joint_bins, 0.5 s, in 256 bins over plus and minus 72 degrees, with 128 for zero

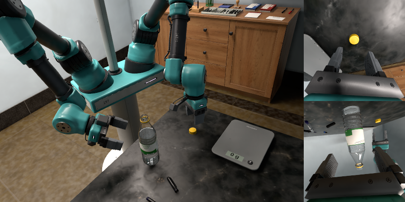R joints 23 31 140 -71 -48 -6, 529 -272 140, 59 69 -42, -76 64 -1, 94. L joints -22 50 110 -36 33 128, 585 33 80, 0 1 -100, -96 28 0, 56. Camera 1107 -494 688, -69 44 -57, 60 80 -11

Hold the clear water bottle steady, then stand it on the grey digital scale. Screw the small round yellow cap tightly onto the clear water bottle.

132 134 127 124 118 124 255 128 130 128 126 126 135 152
